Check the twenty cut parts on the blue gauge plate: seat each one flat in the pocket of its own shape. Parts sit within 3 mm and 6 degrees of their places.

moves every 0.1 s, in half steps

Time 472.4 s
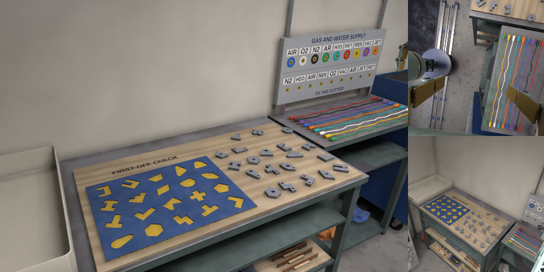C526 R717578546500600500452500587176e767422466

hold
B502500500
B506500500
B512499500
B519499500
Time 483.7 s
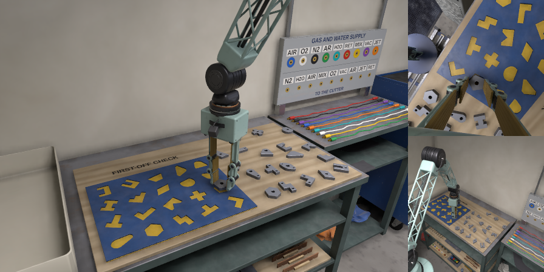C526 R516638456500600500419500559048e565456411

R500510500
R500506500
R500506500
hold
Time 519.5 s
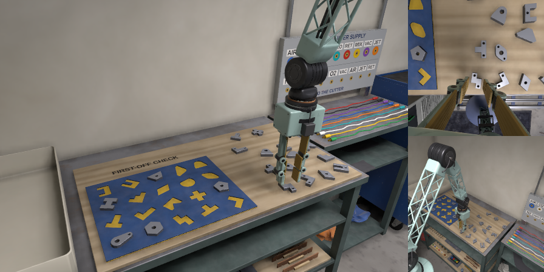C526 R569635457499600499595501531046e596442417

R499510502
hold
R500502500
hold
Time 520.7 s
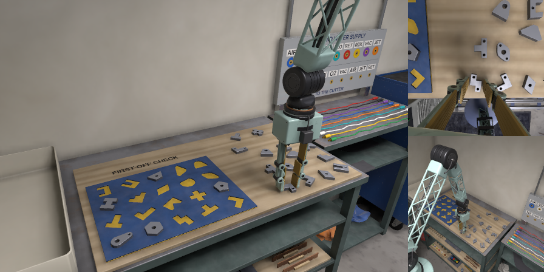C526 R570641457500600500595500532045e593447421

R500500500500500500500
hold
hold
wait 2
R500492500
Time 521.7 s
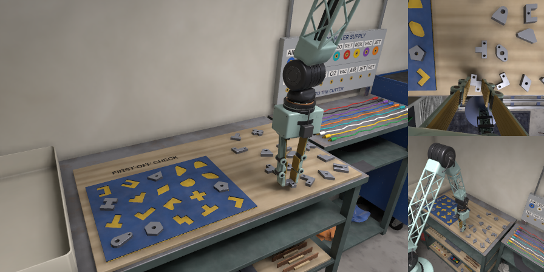C526 R568634457500600500595500532035e595442416

R435468474500490500500
R404488460498488499500
R382496450498484499500
R371500446499482502500
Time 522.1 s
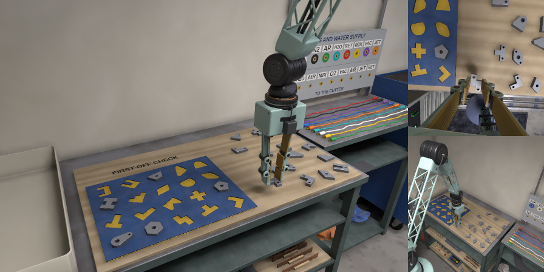C526 R551630449501600500592498540035e585441407

R367500445499482504500
R367500445498482506500
R365500444498480506500
R365500444498480506500
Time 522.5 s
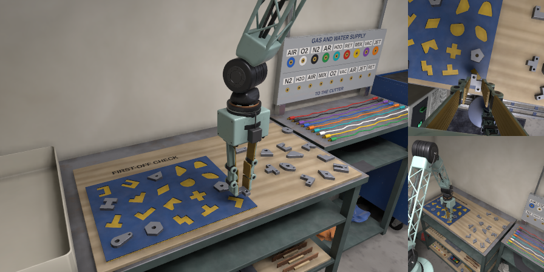C526 R524630437502600501586498552035e570445397

R367500445498482506500
R369502445498482506500
R373504447499482504500
R391512455499484504500
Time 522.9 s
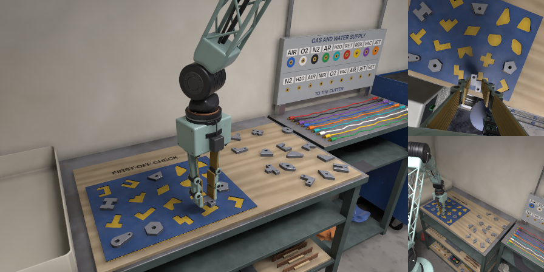C526 R498630425502600501578498562035e556450388

R415520464498488506500
R448530479
R474532490498496506500
R492528497
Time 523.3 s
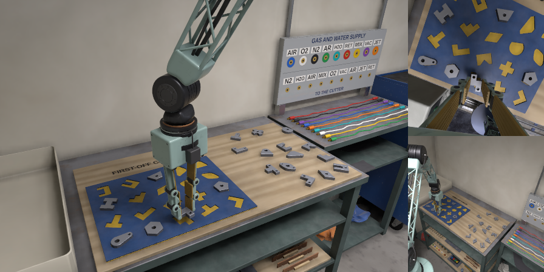C526 R486635419501600501574499567035e547456386

R500516500
hold
hold
R500500500
hold
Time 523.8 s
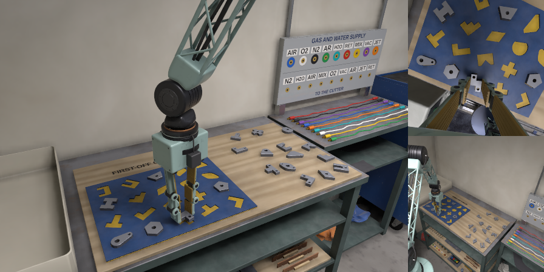C526 R485637419500600500574500567035e546457386

hold
R500502500
R500506500
R500510500
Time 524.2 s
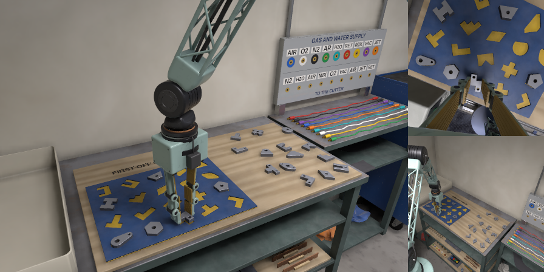C526 R485638419500600500574500567035e546458387

R500510500
R500508500
R500506500
hold
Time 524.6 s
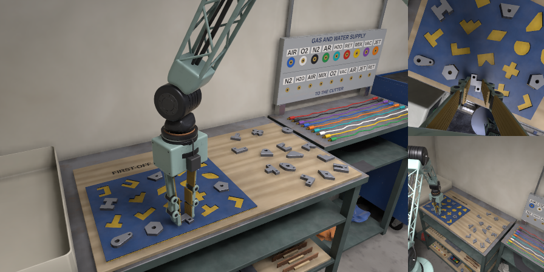C526 R485640419500600500574500567035e545459387

hold
R500502500500500500510
R500502500500500500508
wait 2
R500498500
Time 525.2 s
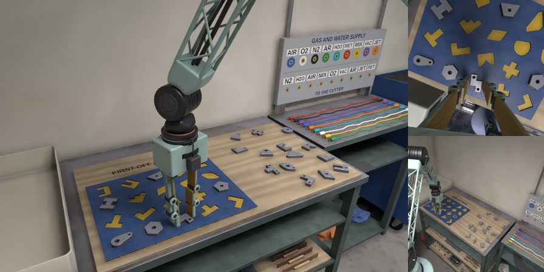C526 R485640419500600500574500567043e545459387

R500492500
R502482501
R506466502
R512456509500502500505
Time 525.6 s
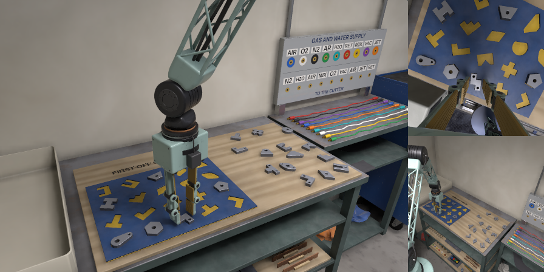C526 R486637419500600500574500567043e547457386

R530462524500504500500
R549480540498506499500
R574494559498508499500
R590498574500508500500
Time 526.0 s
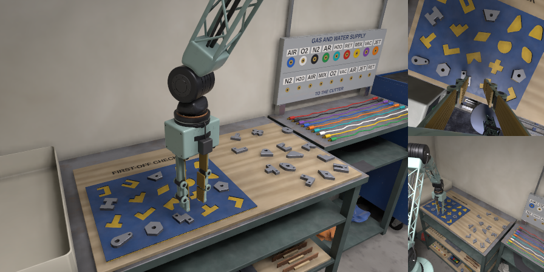C526 R495632427500600500577501564048e555452390

R603500580501510498500
R604502583501510498500
R604500583501510498500
R604498583501510496500
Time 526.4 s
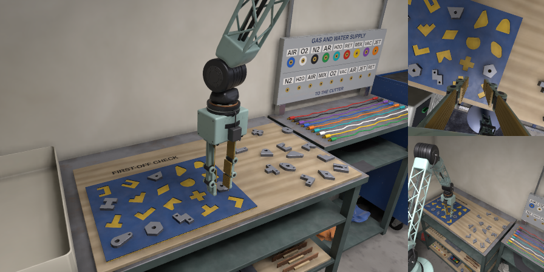C526 R515632444498600499581502559048e567449402

R606500582501510496500
R604502581501510496500
R606500584503510497500
R603500585503512497500
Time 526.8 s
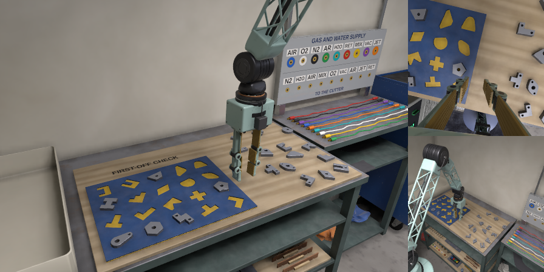C526 R536631462498600499585502553048e580449413

R602500582503512497500
R599500579501510496500
R584502567501508496500
R565506554502506494500
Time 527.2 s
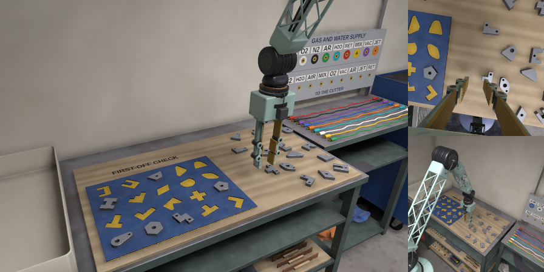C526 R555631478498600498588502547048e592449424

R540516532504504495500
R520522516
R507522505
R502514501
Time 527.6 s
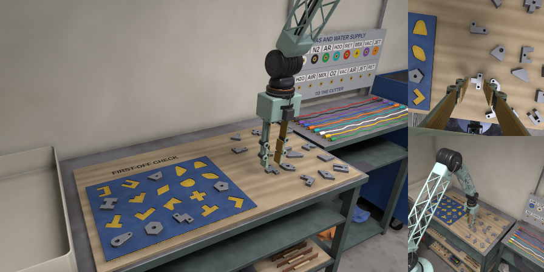C526 R561635483499600499589501545048e594452428

R500506500
hold
hold
hold
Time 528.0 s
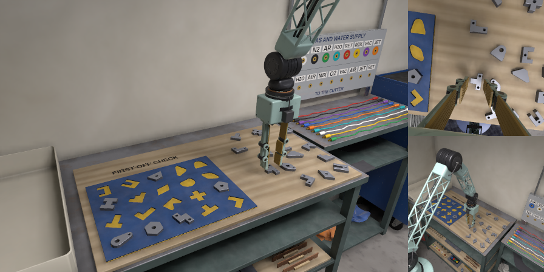C526 R561636483500600500589500545048e593452428

R500510500
R500518500
R502524501
R502520501
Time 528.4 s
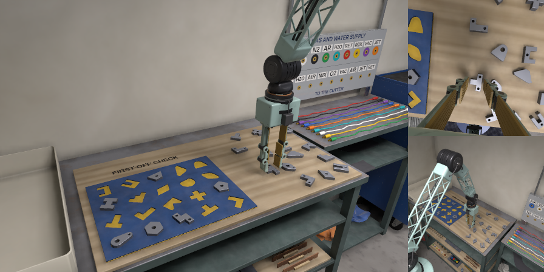C526 R561639483500600500589500545048e592454430

R500514500
R500508500500500500481
hold
R500500500
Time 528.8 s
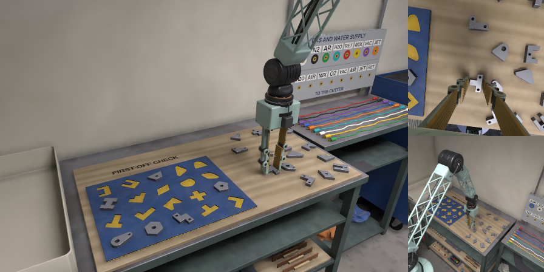C526 R561641483500600500589500545038e591455431

hold
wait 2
R500498500
R500492500
R500482500
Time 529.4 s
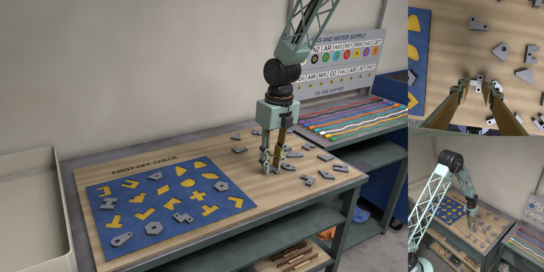C526 R561640483500600500589500545037e591455430

R495464496500502500500
R488450491500506500500
R469454474500520500500
R446470455498534499500
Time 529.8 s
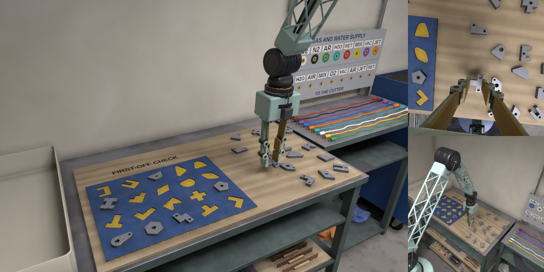C526 R558632481500600500592500539037e593449424

R420488434498548499500
R406494421498556499500
R401500417500562500500
R400502414499564502500
